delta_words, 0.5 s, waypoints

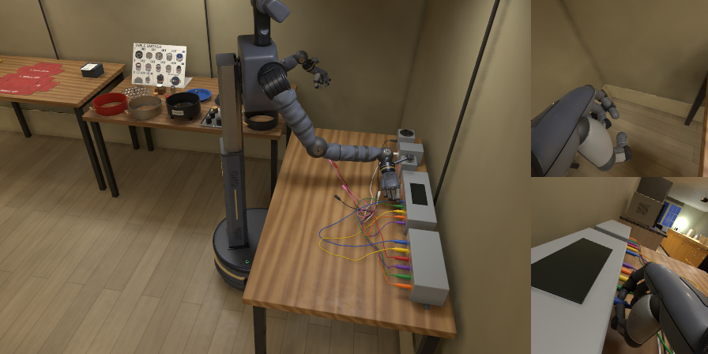R 556 1150 1336, 24 87 -43, -24 -37 -90, 0, tips 16 37 106, 18 56 109, 6 45 63, -10 43 56, -22 41 51. L 319 1008 2174, 18 94 -29, -84 0 -55, 12, tips 17 -27 107, 17 -66 108, 6 -44 74, -10 -40 66, -21 -39 60. Base. Camera 2032, -1 60 80, 100 1 0

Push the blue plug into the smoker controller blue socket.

R right 2 away 1 tipaway 0 open 4t501496500i500504500m500500500r500500500l500500501 L right 0 close 1i500500500m500500500r500500500l500500500 B500500500
